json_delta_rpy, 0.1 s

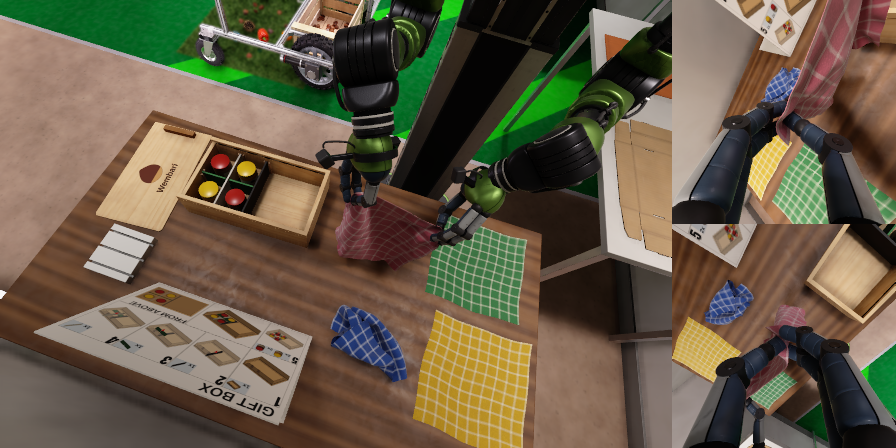R 492 -209 328, 14 -4 -99, -73 -68 -7, 0, tips 0 -5 145, 12 3 146, -12 3 147. L 478 -25 271, 64 -30 -71, -76 -38 -53, 0, tips 0 7 146, 12 -3 148, -12 -2 147. Base. Camera 777 -179 813, -41 -8 -91, -34 94 7

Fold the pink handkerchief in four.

{"right": {"position": {"x": 2.3, "y": -3.4, "z": -7.0}, "rotation": {"roll": 0.8, "pitch": -0.5, "yaw": -2.3}}, "left": {"position": {"x": 5.4, "y": 0.5, "z": 2.6}, "rotation": {"roll": 2.4, "pitch": -0.3, "yaw": -0.3}}}
